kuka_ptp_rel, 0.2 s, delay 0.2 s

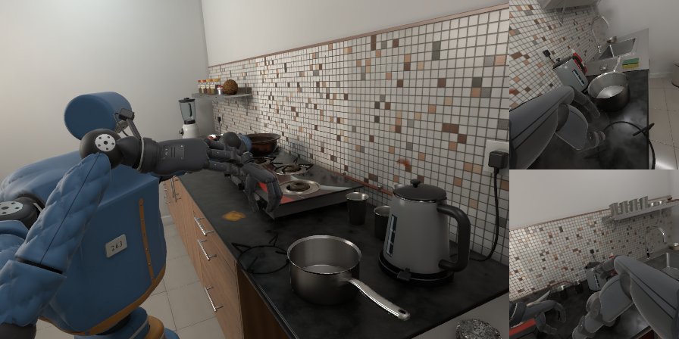R joints 87 39 -36 125 -109 71 -92, 489 -46 352, 4 83 -56, 97 10 21, 96, tips 17 -13 122, 29 106 124, 6 107 125, -18 107 121. L joints 98 61 -70 133 66 -78 75, 499 183 156, 7 -24 -97, -100 4 -9, 26, tips 17 -26 124, 25 -69 125, 6 -68 124, -15 -69 121. Torso joints 251. Camera 839 -631 525, -38 88 -28, 92 38 -8

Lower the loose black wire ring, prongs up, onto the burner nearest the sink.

L: PTP_REL {A1 -4.74, A2 -4.41, A3 -2.40, A4 0.26, A5 -8.29, A6 1.88, A7 4.68}
L: GRIP(27.1)
